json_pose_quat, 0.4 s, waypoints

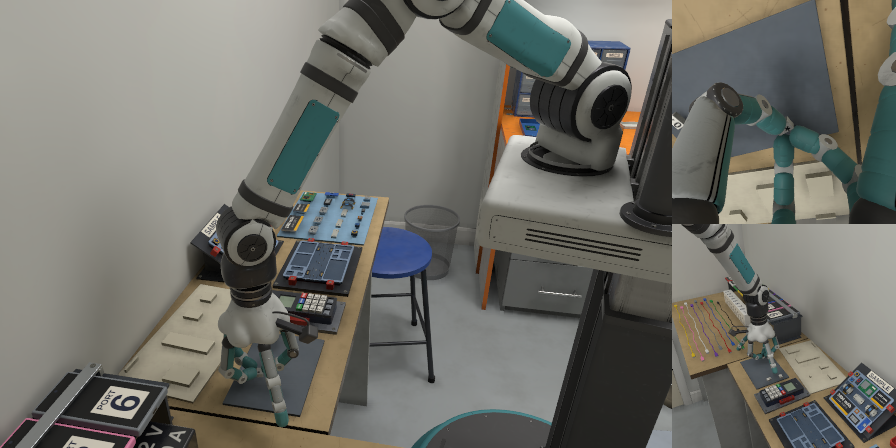R 449 396 32, 0 0 -100, 87 50 0, 9, tips 0 -11 133, 105 -34 136, 7 11 133, -8 11 133, -106 -35 135. Base. Camera 86 924 637, 35 -81 -47, -92 -40 0
{"arm": {"position": [0.449, 0.396, 0.032], "rotation": [0.000, -0.501, -0.866, 0.001], "gripper": 0.009, "thumb": [0.000, -0.011, 0.133], "index": [0.105, -0.034, 0.136], "middle": [0.007, 0.011, 0.133], "ring": [-0.008, 0.011, 0.133], "little": [-0.106, -0.035, 0.135]}, "base": [0.000, 0.000, 0.000]}

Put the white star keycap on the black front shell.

{"arm": {"position": [0.446, 0.381, 0.043], "rotation": [0.001, -0.512, -0.859, 0.002], "gripper": 0.000, "thumb": [0.000, -0.009, 0.131], "index": [0.102, -0.033, 0.138], "middle": [0.006, 0.009, 0.131], "ring": [-0.006, 0.009, 0.131], "little": [-0.107, -0.035, 0.134]}}
